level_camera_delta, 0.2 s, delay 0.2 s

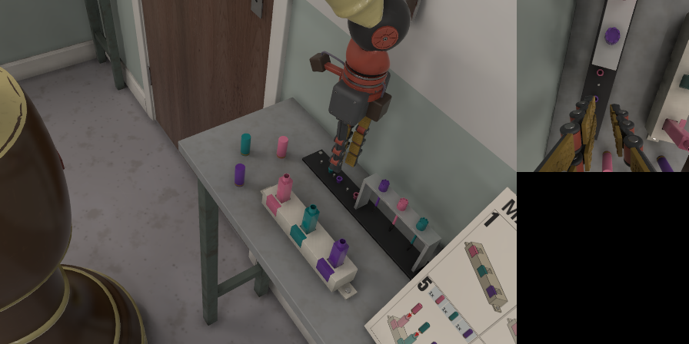R 191 643 598, 1 100 1, -64 2 -77, 19. Base. Camera 729, 5 76 65, 100 -7 0

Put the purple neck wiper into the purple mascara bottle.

R513532508501515499500 B500500500
